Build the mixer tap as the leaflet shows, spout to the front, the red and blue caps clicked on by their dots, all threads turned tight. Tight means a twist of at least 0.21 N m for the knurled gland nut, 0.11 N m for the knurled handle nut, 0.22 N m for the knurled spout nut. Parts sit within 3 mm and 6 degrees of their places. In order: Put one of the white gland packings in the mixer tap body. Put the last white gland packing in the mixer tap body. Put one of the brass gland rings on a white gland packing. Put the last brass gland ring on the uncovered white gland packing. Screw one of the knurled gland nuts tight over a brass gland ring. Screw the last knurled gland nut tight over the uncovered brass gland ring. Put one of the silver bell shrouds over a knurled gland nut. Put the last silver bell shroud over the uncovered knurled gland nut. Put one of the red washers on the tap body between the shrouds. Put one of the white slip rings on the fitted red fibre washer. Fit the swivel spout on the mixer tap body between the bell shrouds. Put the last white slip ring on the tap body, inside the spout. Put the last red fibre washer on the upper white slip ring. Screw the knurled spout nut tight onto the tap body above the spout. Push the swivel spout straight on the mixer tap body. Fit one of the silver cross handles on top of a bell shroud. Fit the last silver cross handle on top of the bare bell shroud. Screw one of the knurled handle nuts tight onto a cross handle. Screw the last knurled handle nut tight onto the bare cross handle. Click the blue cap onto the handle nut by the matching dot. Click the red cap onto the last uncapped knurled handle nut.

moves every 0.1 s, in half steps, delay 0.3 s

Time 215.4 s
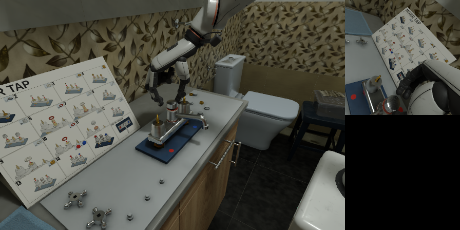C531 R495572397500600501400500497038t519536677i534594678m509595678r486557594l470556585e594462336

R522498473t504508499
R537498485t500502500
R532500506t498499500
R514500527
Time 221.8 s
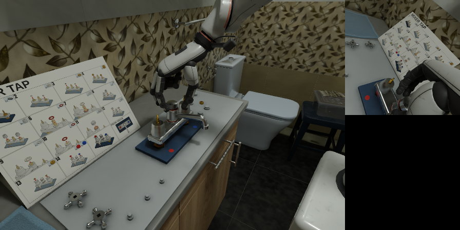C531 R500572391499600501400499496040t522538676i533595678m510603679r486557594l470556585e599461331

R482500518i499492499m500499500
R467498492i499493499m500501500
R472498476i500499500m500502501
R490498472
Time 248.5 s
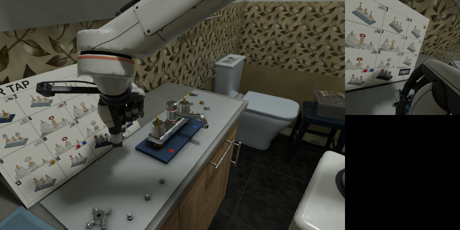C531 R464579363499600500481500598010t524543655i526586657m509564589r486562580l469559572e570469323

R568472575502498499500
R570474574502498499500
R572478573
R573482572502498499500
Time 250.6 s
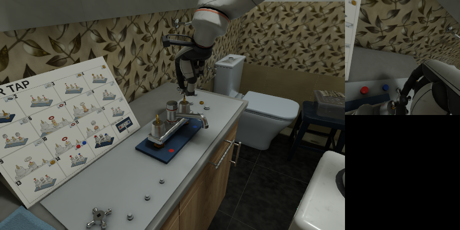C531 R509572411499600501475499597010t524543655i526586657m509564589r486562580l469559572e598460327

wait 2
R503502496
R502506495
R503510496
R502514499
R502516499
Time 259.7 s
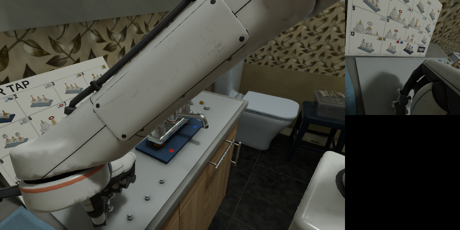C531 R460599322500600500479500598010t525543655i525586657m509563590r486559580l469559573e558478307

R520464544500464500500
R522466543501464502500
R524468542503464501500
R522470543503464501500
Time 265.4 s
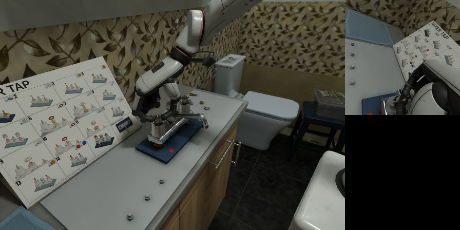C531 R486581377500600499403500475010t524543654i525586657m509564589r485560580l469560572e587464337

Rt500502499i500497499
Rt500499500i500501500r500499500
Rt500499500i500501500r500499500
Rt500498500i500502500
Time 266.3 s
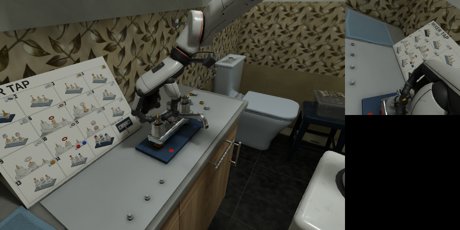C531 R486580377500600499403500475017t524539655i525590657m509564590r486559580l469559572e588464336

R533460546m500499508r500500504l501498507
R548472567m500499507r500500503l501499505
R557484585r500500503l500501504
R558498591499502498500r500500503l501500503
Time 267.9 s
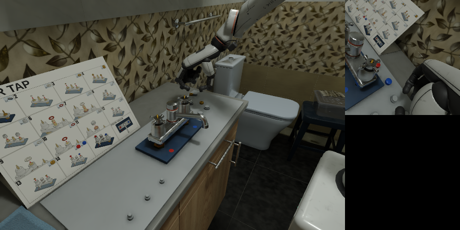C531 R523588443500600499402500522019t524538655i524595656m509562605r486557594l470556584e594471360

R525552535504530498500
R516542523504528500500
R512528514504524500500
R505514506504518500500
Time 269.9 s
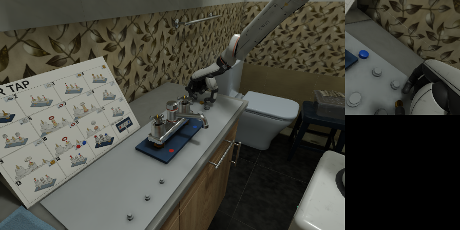C531 R531605457500600500416500555018t524539655i524594656m509562605r486557594l470556584e592477368

Ri501495500
Rt500502500i501495500
Rt500503500i500495500
Rt500504500i500495500
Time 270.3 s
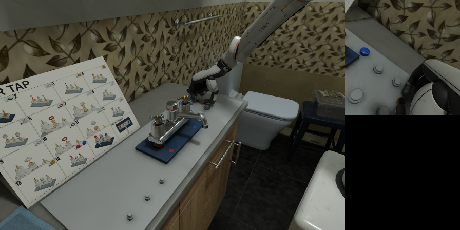C531 R531607457500600500416500555010t524543655i525588657m509562605r486557594l470556584e592477368

Rt500504500i500495500
Rt500504500i500498500
Rt500499500i500501500
R501500497t500501499i500497499r500500499
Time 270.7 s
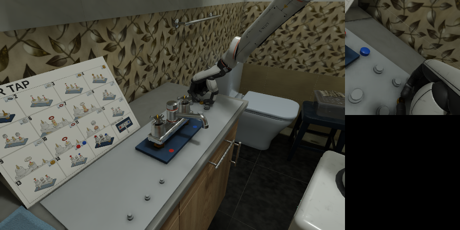C531 R531607457500600500416500555003t524547655i526582657m509562605r486557594l470556584e592477368

Rt501503498i501495498m500500496r500500496l500500497
Rt501505498i501493497m500499495l501500496
Rt501506498r500500496l501501496
R502496499m500500495r500500496l501501496
R502490499m500500495r500500496
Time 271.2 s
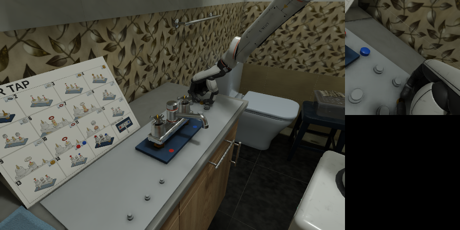C531 R531607457500600500416500555003t524547655i526581657m509562602r486557591l470556582e592477368

R498478492500496500500m500500496r500501496l500501497
R494466480500488500500m500500496r500501496l500501497
R487454466500480500500m500500496r500501496l500501497
R481446454500478500500m500500496r499501496l500501497
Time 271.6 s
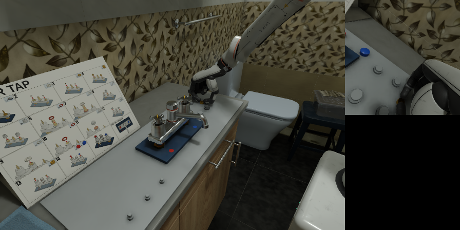C531 R531606457500600500416500554003t524547655i526581657m510561596r486557586l470557578e592477368

R474440441500478500500m500501497l500501497
R467436432500478500500m500502498r499502498
R462438427499478498500
R461440424497478499500m500502498r500502499
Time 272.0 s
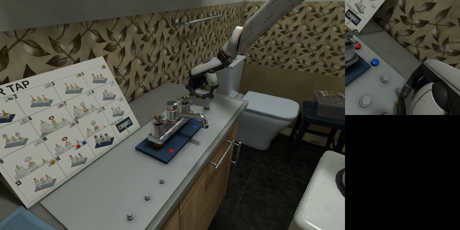C531 R527594447499600501408499540003t524547655i526581657m510562591r486558581l469559574e594471359

R460444422497478499500
R460446422498478501500
R460450422498478501500
R464458426497478499500
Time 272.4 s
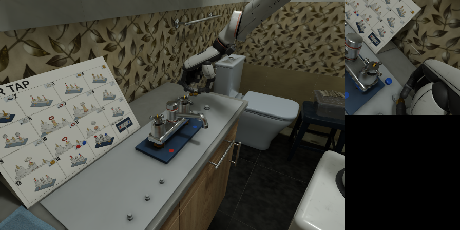C531 R519582431500600502403500525004t524547655i526581657m510564589r486560580l469559573e596466348

R470468437496478500500
R478478448496478502500
R485488463498480501500
R496498479498486501500
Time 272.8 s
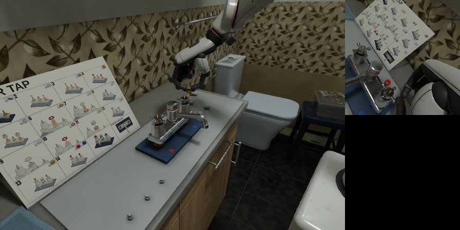C531 R511573415500600502400500509004t524547655i526581657m510565589r486560580l469559572e597463340

R501502493498492501500
hold
hold
hold
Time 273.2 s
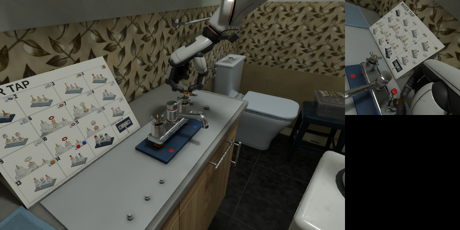C531 R509572410499600501400499497004t524547655i526581657m510565589r486560580l469559572e597463339

hold
hold
R504500498
hold
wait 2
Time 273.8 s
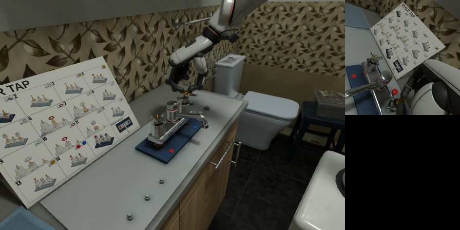C531 R509572410499600501400499497004t524547655i526581657m510565589r486560580l469559572e597463340

R496500502498500496500
R490502503499500494500
R492504502
R499504498
R502502499
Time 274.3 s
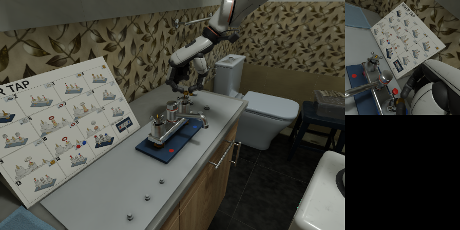C531 R509572411501600500400501497004t524547655i526581657m510565589r486560580l469559572e595463341

R500500500
R500500500
R503500496
hold
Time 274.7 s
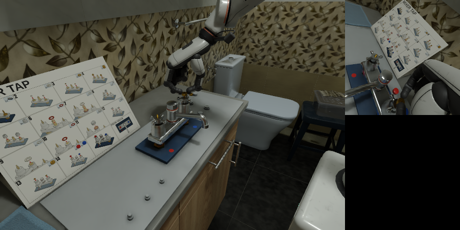C531 R508573411502600500400502497004t524547655i526581657m510565589r486560580l469559572e595463341

R504500498
R504502500
R504502503
R503504501
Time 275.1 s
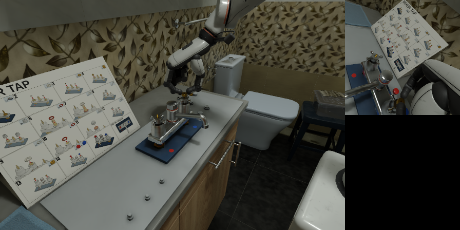C531 R508574410502600500400502497004t524547655i526581657m510565589r486560580l469559572e595463341

R502508499
R501506497
hold
hold
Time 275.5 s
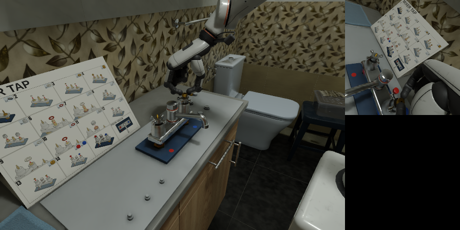C531 R508575411502600500400502497004t525547655i526581657m510565589r486560580l469559572e595464342

Rt500503498i500497499
R502498499t501500500i500499500
R502500499501500502500t500499500i500501500
R504502500500500504500t500498500i500502500
R504504500t500497500i500503500
R507506501501498502500t500497500i499504500
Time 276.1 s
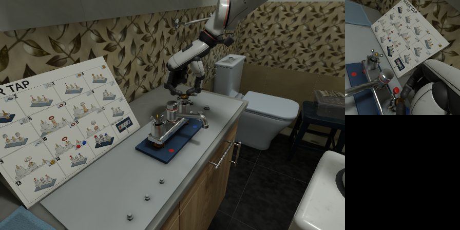C531 R508575411502600500400502497005t525547655i526580657m510565589r486560580l469559572e595464342

R516504501i499505500
R524500503
R518500518i500501500
R503502532
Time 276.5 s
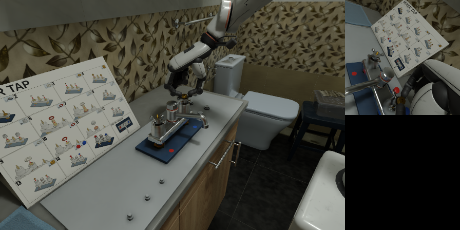C531 R509577411500600500400500496010t525544655i525585657m510565589r486560580l469559572e595464342

R484502526i501495499
R469498505m500500501r500500501l500500501
R474496480t500501500i500500499m500499507r501498506l500498505
R491496464t500502500i500501500m500497510r501498505l500498504
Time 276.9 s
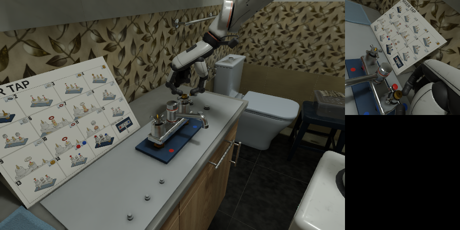C531 R509577416500600500400500497012t525543655i525588657m510565589r486560580l469559572e594465345

R502496456m499497511r501496505l501496505
R507500452t503504499m499499507r499498504l501498504
R520500469t504506498
R534500492r499500503l501500502
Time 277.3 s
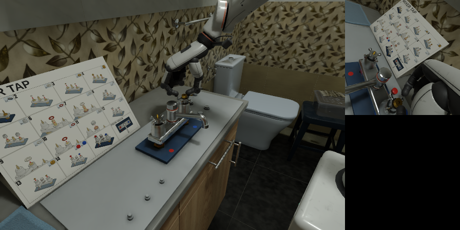C531 R506577410500600501400500496012t522541656i525588657m509561599r487558586l469556577e594464342

R528498519t500501500m500500502r500500503l501500502
R514498536t499499501m500500503r500500503l501500503
R503498546t499499500r500500503
R499500550r500501502l500500502
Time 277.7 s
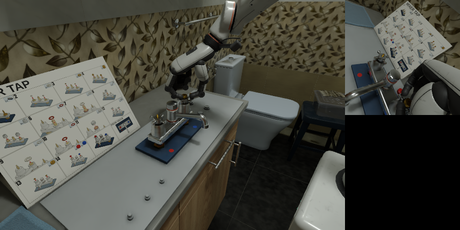C531 R511577407499600501400499497007t525546654i525589657m509561602r486556590l470555581e597463339

R484500531500502500500i500495498
R469498505
R473498478i500499499r500500501
R490498463m500500501
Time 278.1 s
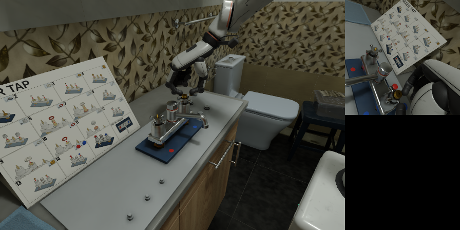C531 R509577416500600500400500497008t524545654i525588657m509561604r486557593l470555584e594465345

R501496454
R507498452
R520500469t505505499
R534500492
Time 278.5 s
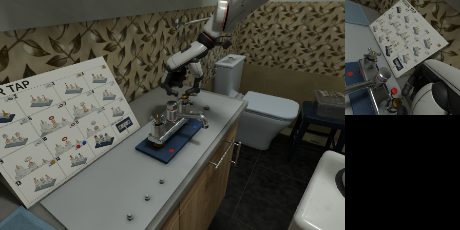C531 R506577410500600501400500497012t521541655i525588656m509561605r486557594l470555584e594464342

R530498518t500501500
R514498536t499500500
R503500546i499500500
R500500552
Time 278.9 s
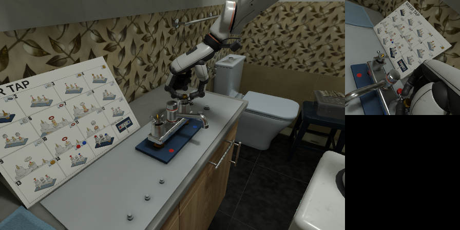C531 R511577407499600501400499497007t526546654i525588656m509561605r486557594l470555584e597462339

R484502531i500496499
R467500506i500498500
R474498480
R490496463
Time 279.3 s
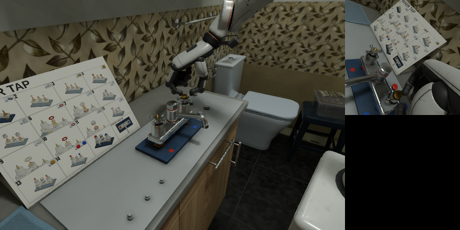C531 R509577416500600500400500497008t525546654i525589656m509561605r486557594l470555584e594465345

R500496453t501500500
R507498452
R520500469t505505499
R534500492t502504499
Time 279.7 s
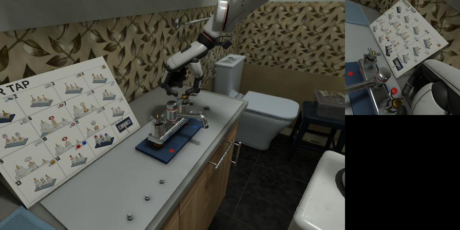C531 R506577410500600501400500497013t521541655i525589657m509561605r486557594l470555584e594464342

R529498517t500501500
R514498536
R503500546
R500500547
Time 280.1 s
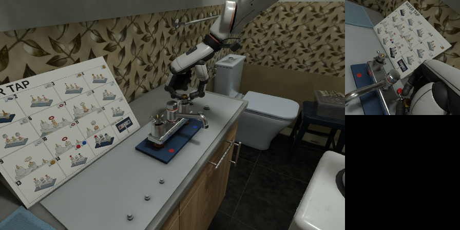C531 R511577407499600501400499497008t525546654i525589657m509561605r486557594l470555584e597462339

R485500528i501496498
R469500505i500498499
R472498481
R488498463
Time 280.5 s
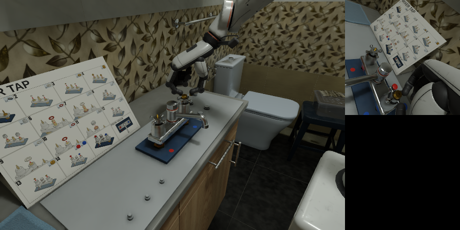C531 R509577416500600500400500497008t525546655i525589657m509561605r486557594l470555584e594465345

R500496453t501500500
R507498449t504503499
R520500469t505505498
R535502493t502504499
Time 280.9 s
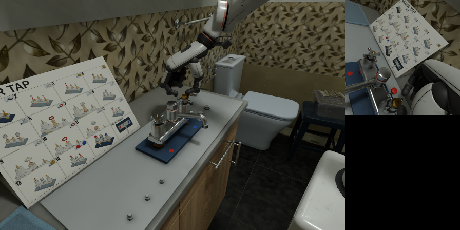C531 R506576410500600501400500497013t521541656i525588656m509561605r486557594l470555584e594464342

R530498518t500501500
R512498532
R491498527t499499500i500499500
R484500517
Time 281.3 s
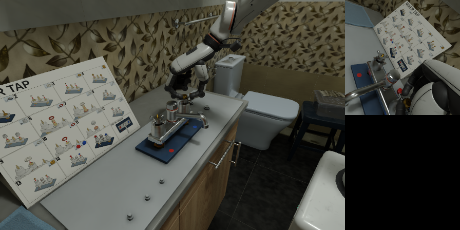C531 R511577407499600500400499497008t525546654i525589657m509561605r486557594l470555584e597463339

R488500502
hold
hold
hold
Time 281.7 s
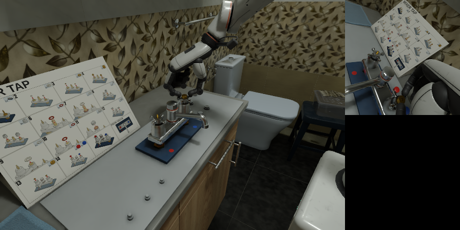C531 R508577411500600500400500497008t524545654i525589657m509561605r486557594l470555584e595464342

R515498499
R526498502
R518498518
R503500532
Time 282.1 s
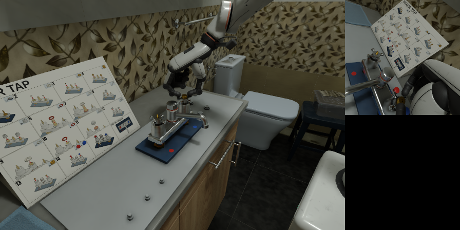C531 R509577411500600501400500497008t524545654i525588657m509561605r486557594l470555584e595464342

R483502524i501495498
R466498504
R474498480i500499500
R490498463
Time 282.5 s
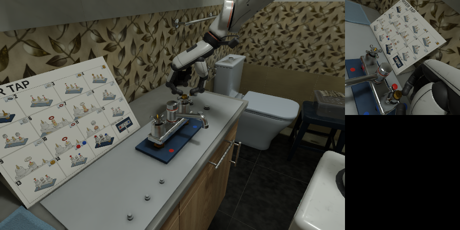C531 R509577416500600500400500497008t524545654i525588657m509561605r486557594l470555584e594465345

R500498453i499501500
R507500452t505504500
R520500469t505506499
R534500492
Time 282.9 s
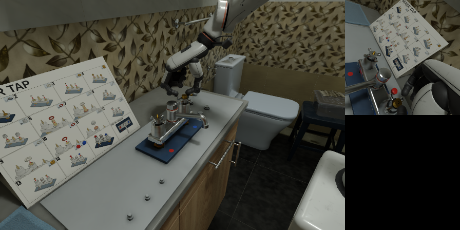C531 R506577411500600501400500497012t520541655i525588657m509561605r486557594l470555584e593464344

R530498518t500501500
R517498536t499499500
R502498544i500499500
R498500548i500495499
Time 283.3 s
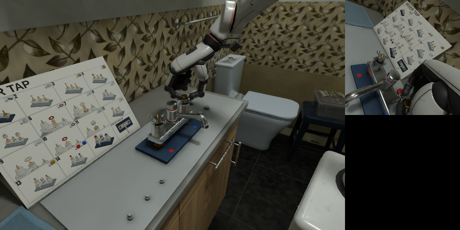C531 R511577407499600501400499497008t525546654i525589657m509561605r486557594l470555584e597462339

R482502527i501495499
R469500505i500498499
R474498480i500499500
R490496463i500501500
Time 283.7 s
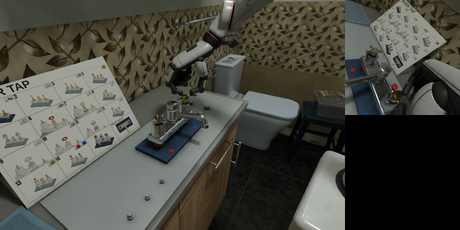C531 R509577416500600500400500497008t525545654i525588657m509561605r486557594l470555584e594465345

R500496453
R507500452
R520502469t505505499
R535500493
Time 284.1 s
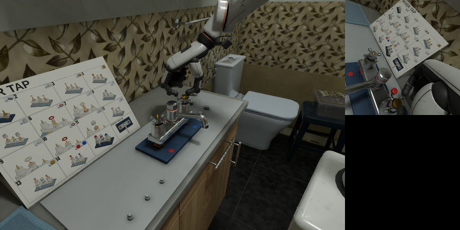C531 R506576410500600501400500497013t521541655i525588656m509561605r486557594l470555584e594464342

R530498518t500501500
R516498535t499500500
R502498544i500499500
R498500548
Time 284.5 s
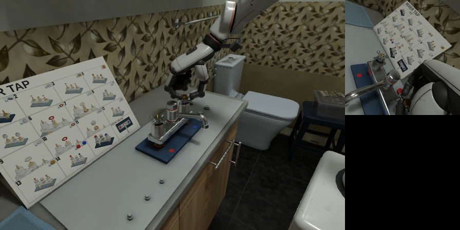C531 R511577407499600501400499497008t526546654i525589656m509561605r486557594l470555584e597462339

R483502529i500495499
R469500505
R474496480i500499500
R490496463
